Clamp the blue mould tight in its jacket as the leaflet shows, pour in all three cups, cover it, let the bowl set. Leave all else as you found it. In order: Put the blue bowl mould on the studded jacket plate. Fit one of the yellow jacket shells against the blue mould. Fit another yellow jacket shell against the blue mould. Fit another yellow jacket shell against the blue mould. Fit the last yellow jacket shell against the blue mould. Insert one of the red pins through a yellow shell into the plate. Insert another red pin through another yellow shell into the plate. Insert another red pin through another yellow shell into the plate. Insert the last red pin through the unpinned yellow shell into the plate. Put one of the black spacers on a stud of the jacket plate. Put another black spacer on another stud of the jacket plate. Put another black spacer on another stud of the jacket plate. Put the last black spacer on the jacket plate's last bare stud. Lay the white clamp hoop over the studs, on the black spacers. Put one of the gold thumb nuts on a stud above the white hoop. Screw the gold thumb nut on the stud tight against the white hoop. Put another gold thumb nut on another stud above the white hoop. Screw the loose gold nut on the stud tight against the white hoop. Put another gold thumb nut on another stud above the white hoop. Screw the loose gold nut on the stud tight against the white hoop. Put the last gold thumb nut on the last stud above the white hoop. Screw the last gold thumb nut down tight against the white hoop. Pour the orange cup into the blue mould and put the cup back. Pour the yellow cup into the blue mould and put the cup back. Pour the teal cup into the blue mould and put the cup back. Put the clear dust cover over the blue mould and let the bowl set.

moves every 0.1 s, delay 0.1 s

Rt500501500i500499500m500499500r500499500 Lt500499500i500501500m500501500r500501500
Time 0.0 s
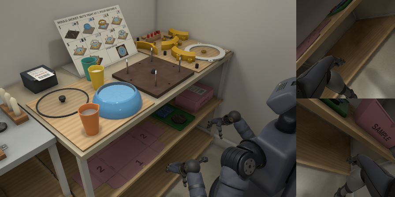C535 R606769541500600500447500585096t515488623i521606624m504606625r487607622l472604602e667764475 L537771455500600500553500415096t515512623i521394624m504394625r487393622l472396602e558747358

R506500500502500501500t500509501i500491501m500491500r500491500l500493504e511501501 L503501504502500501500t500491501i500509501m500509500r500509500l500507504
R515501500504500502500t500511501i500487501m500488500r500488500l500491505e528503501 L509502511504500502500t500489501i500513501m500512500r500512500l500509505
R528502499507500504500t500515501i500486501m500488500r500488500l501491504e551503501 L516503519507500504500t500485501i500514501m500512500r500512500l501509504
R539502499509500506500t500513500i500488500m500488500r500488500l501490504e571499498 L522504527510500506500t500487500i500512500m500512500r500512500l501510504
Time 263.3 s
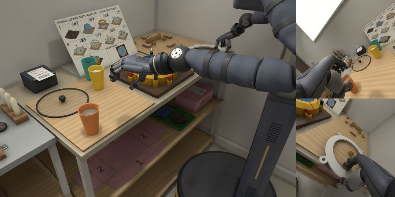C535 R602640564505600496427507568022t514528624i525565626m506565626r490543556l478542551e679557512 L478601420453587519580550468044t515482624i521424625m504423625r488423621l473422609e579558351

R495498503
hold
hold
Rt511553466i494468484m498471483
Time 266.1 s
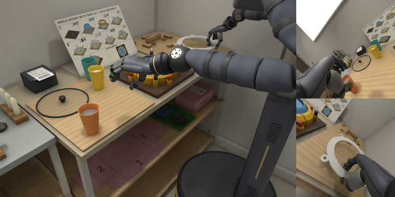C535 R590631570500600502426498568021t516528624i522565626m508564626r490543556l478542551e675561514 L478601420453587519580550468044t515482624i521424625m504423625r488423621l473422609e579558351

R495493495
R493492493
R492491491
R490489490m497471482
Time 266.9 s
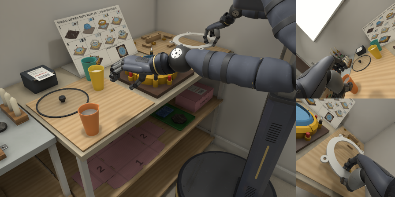C535 R583624562500600502426498568021t514528623i522565626m506564626r490543556l478542551e672565508 L478601420453587519580550468044t515482624i521424625m504423625r488423621l473422609e579558351

R482489481500501501500
R481490480e487510488
R479491478e490508497
R478491477e489508500
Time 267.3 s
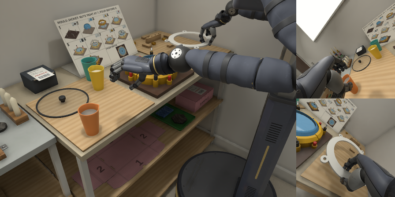C535 R574619554499600502427498569021t514528623i522565626m506564626r490543556l478542551e666569503 L478601420453587519580550468044t515482624i521424625m504423625r488423621l473422609e579558351

R478492477e489508503
R477494476e486509501
R476496475500501501500e484510503
R475497474e484510508
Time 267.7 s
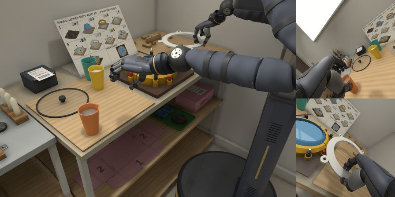C535 R564617543499600502427498569021t514528623i522565626m506564626r490543556l478542551e661573504 L478601420453587519580550468044t515482624i521424625m504423625r488423621l473422609e579558351

R475498474e482511507
R475499474e480511504
R475500473500500501500e478511507
R475499474e477511512
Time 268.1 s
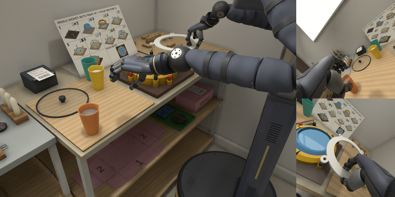C535 R553616532499600502428498569021t514528623i522565626m506564626r490543556l478542551e653578506 L478601420453587519580550468044t515482624i521424625m504423625r488423621l473422609e579558351

R476499475e475510515
R476499475500501501500e474509515
R477499476e472508515
R478499477e472508514
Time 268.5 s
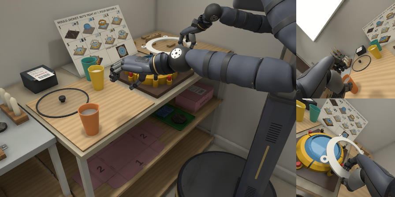C535 R542616521499600502429498570021t514528623i522565626m506564626r490543556l478542551e642583512 L478601420453587519580550468044t515482624i521424625m504423625r488423621l473422609e579558351

R479499478e472506510
R481499479500500501500e473505506
R482500481e475504505
R484500483e476503504
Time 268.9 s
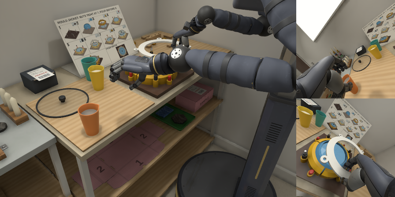C535 R533616511498600502429498570021t514528623i522565626m506564626r490543556l478542551e629585516 L478601420453587519580550468044t515482624i521424625m504423625r488423621l473422609e579558351

R485500484e479502499
R486501486e483502493
R488502488501501501500e487501490
R490502489
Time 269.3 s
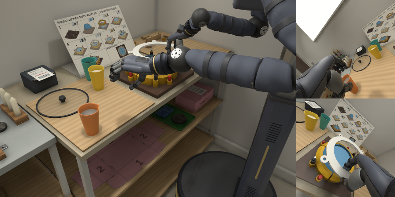C535 R527617505498600502429498570021t514528623i522565626m506564626r490543556l478542551e620587516 L478601420453587519580550468044t515482624i521424625m504423625r488423621l473422609e579558351

R492502491
R493502493
R495502495
R497502496
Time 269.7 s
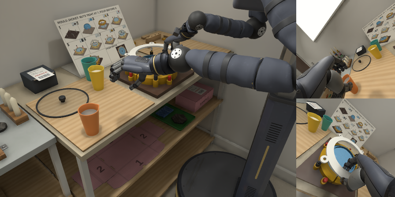C535 R523618501498600502429497571021t514528623i522565626m506564626r490543556l478542551e616587512 L478601420453587519580550468044t515482624i521424625m504423625r488423621l473422609e579558351

R498501497t509552468i497468485m499470481
R499500498
hold
hold
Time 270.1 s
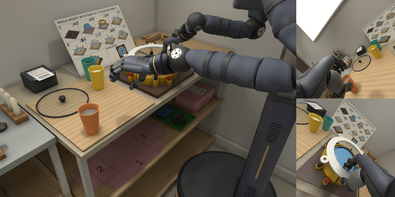C535 R522619500498600502429497571022t514528623i523565626m505564626r490543556l478542551e615587511 L478601420453587519580550468044t515482624i521424625m504423625r488423621l473422609e579558351

hold
hold
R500499500
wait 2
R500501500
R499502500500501502500
R499502500
R500502500501501501500
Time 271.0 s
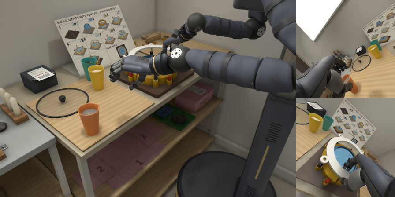C535 R522619500497600502430497571022t514528623i523565626m505564626r490543556l478542551e615587511 L478601420453587519580550468044t515482624i521424625m504423625r488423621l473422609e579558351

R500503500501501501500
R500504499500501501500
R500504500
R500504500
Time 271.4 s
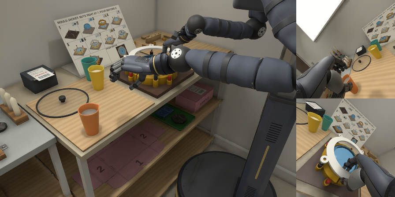C535 R522621500496600502431496572022t514528623i523565626m505564626r490543556l478542551e616587511 L478601420453587519580550468044t515482624i521424625m504423625r488423621l473422609e579558351

R500505500
R500506500
R500505500
R500504501
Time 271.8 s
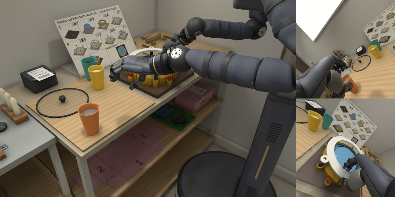C535 R522623500496600501431496572022t514528623i523565626m505564626r490543556l478542551e616587511 L478601420453587519580550468044t515482624i521424625m504423625r488423621l473422609e579558351

R500503501
hold
R500499500
hold
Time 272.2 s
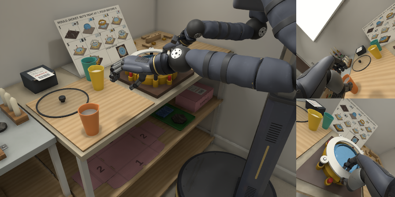C535 R522625500496600501431496572022t514528624i523565626m505564626r490543556l478542551e616587511 L478601420453587519580550468044t515482624i521424625m504423625r488423621l473422609e579558351

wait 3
R500500500
R500502500
R500502500
R500502500500500500500t507542480i497475490m500477487
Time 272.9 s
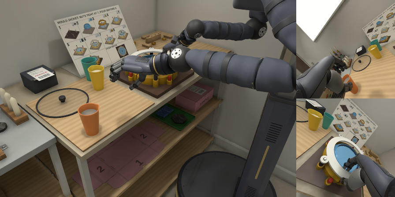C535 R522626500496600501431496572022t514528623i523565626m505564626r490543556l478542551e616587511 L478601420453587519580550468044t515482624i521424625m504423625r488423621l473422609e579558351

Rt502516496i500491498m500491497
R500500500t500499500i501501500m501500500
Rt501498500i501502500m501502500
Rt500498499i500503499m500503499
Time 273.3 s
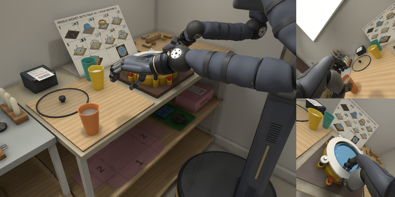C535 R522626500497600501431497572024t513527624i523566626m505565626r490543556l478542551e616587511 L478601420453587519580550468044t515482624i521424625m504423625r488423621l473422609e579558351

Rt500497499i499504499m500504499
Rt501491500i500510500m500510500r500498504l500499504
Rt501493501i501507500m501508500r500499503l500499503
Rr500498507l501498505
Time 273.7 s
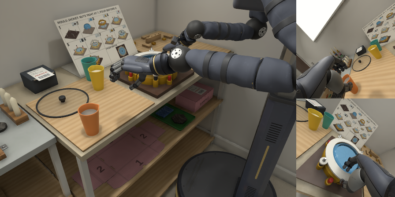C535 R522626500496600501431496572034t513522623i523572625m505570626r490542557l478541551e616587511 L478601420453587519580550468044t515482624i521424625m504423625r488423621l473422609e579558351

Ri501500500r500500504l500500503
Rt501501500r500500504l500500503
Rt501501500r500500502l500500503
Rr500500502l500500502
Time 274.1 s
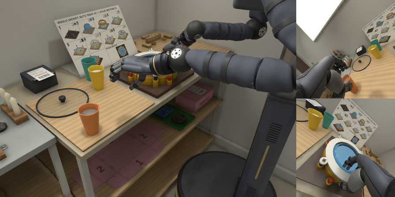C535 R522626500496600502431496572044t514517624i524576626m506576626r490541563l478540556e616587511 L478601420453587519580550468044t515482624i521424625m504423625r488423621l473422609e579558351

Rl501500501
Rr500500501l501500501
Rr500499501
Rl500499501
Rr500499501
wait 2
R500492500
R500484500
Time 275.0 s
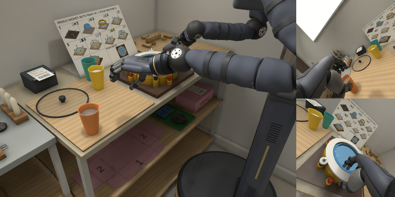C535 R522626500496600502431496572043t515518624i524576626m506576626r490540566l478539560e616587511 L478601420453587519580550468044t515482624i521424625m504423625r488423621l473422609e579558351

R500482501e496500502
R500484500
R500490500
hold
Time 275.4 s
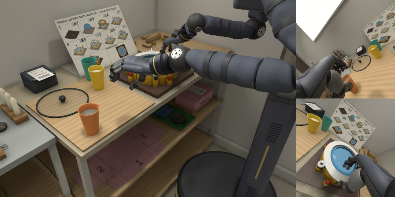C535 R522619500496600502431496572043t515518624i524576626m506576626r490540566l478539560e615587511 L478601420453587519580550468044t515482624i521424625m504423625r488423621l473422609e579558351

hold
hold
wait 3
R505494507500502500500t500503500i500498500m500498500
R511490516500505500500t501510499i499494499m500495499r500501498l501500498
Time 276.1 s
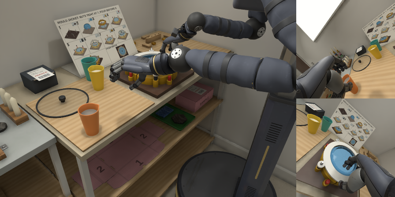C535 R522618500496600502431496572043t515518624i524576626m506576626r490540566l478539560e615587511 L478601420453587519580550468044t515482624i521424625m504423625r488423621l473422609e579558351

R520495529500508500500t500501500i500499500m500499500r500501500l501500500
R527503540500511500500t500498500e526498516
R531508545499513500500r500500501l500500501e527496524
R531508546499513499500e527494525
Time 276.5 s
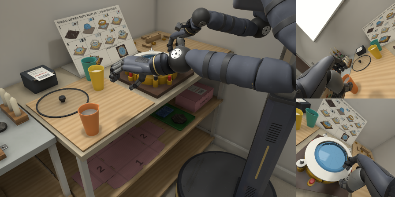C535 R531617514496600502442497581038t515521624i524574626m506574625r490541566l479539559e623587515 L478601420453586519580550468044t515482624i521424625m504423625r488423621l473422609e579558351

R530508546500513499500e527492520
R530508545500513499500e527491516
R531508545500513499500e526491514
R531508545500513499500e525490513
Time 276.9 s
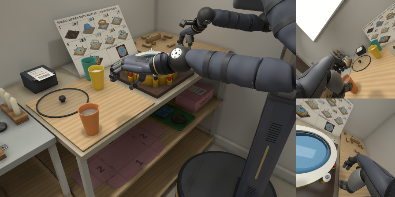C535 R545621534498600501459498591040t515520624i524574626m506574625r490541566l479539560e635583524 L478601420453587519580550468044t515482624i521424625m504423625r488423621l473422609e579558351

R531508545500513500500e524489513
R531509545500513500500e522489512
R530509545500513499500e520489511
R530508545500513499500e517488510
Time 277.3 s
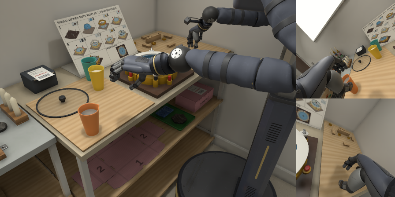C535 R559625554498600501478499597040t515520624i524574626m506574625r490541566l479539560e646579530 L478601420453587519580550468044t515482624i521424625m504423625r488423621l473422609e579558351

R530507545500513499500e516489510
R531508545500514499500e514490509
R531508545500513500500e512491509
R529508543500512499500e510492508
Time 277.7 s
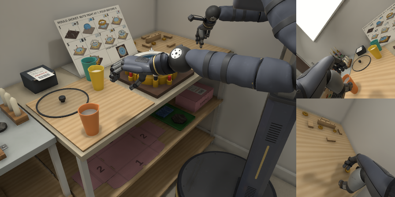C535 R572628573499600500498500600040t515520624i524574626m506574625r490541566l479539560e653574534 L478601420453587519580550468044t515482624i521424625m504423625r488423621l473422609e579558351

R524506535500510499500e505494507
R517504525500508500500e503496505
R508502513
R502500504
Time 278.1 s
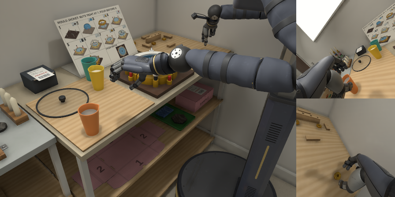C535 R582631587499600500512501599040t515520624i524574626m506574625r490541566l479539560e656571537 L478601420453587519580550468044t515482624i521424625m504423625r488423621l473422609e579558351

hold
R500500499
hold
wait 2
R499509500
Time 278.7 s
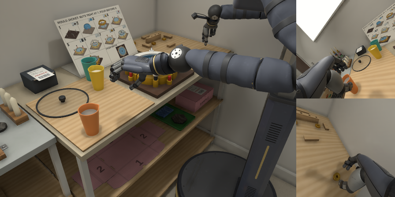C535 R582631587500600500511500599040t515520624i524574626m506574625r490541566l479539560e656571537 L478601420453587519580550468044t515482624i521424625m504423625r488423621l473422609e579558351

R498518500
R499523500
R500525500t500504500i500495500m500495500
R500522500t500505500i500494500
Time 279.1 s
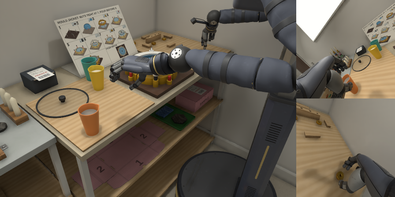C535 R581639587500600500512500599039t515520624i524574626m506574625r490541566l479539560e654572536 L478601420453587519580550468044t515482624i521424625m504423625r488423621l473422609e579558351

R500516500i500494500m500495500
R500508500t500504501i500494500m500495500
Rt500503500i500494500m500495500
Rt500504500i500494500m500494500
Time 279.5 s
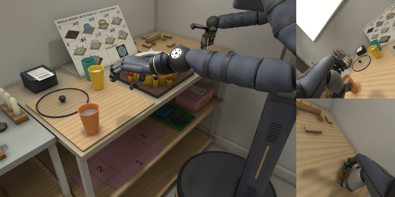C535 R581644587500600500511500599028t515525624i524567626m506568626r490541566l479539560e652574534 L478601420453587519580550468044t515482624i521424625m504423625r488423621l473422609e579558351

Rt500505500i500494500m500494500
Rt500503499i499498499m500499499
Rt500509498i499497499m500498498r500500498l500500498
Rt501514496i499495498m500496497r500500497l501500497
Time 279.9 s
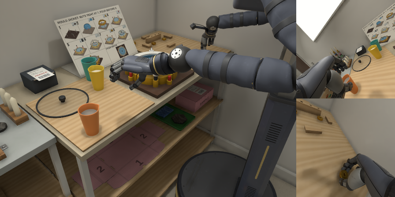C535 R581644587500600500511500599023t515525625i524563626m506564626r490541566l479539560e652574534 L478601420453587519580550468044t515482624i521424625m504423625r488423621l473422609e579558351

Ri499494498m500494498
R500498500t501514497i499492498m500493498r500500497l501501497
R500488500t501513497r500500497
R498477498500499500500i499493498l500500498e506494506
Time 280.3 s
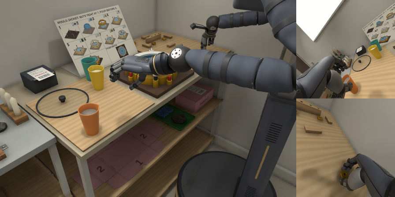C535 R581644587500600500511500599021t515527624i524563626m506565625r490540562l479540556e652574534 L478601420453587519580550468044t515482624i521424625m504423625r488423621l473422609e579558351

R490474486500494500500r500500497l500500498e506494506
R481476472500488500500e504497502
R475481462500485499500r500501497l500501498e500500498
R472484457500483499500e496503498
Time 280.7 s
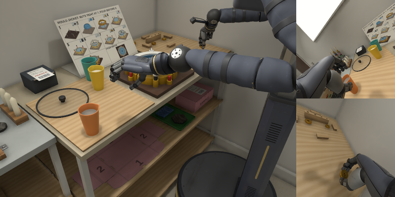C535 R576633579500600500499500600021t515527624i524562626m506564625r490540559l479540554e655572536 L478601420453587519580550468044t515482624i521424625m504423625r488423621l473422609e579558351

R471486456500482500500e494504498
R471486456499481500500r499501498l500501498e492505498
R470486456499482500500e489507498
R470486456500482501500e486508498
